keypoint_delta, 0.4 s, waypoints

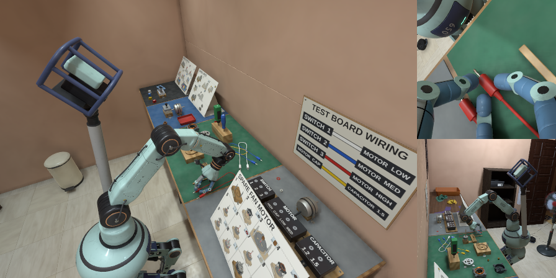R -129 881 754, -62 73 -29, 56 67 48, 20, tips 0 -19 146, 16 9 146, -15 5 145. Base. Camera 899, -5 59 80, 100 9 0

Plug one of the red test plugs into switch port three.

R498502500511513509489487491t500513495i484491492m516495493
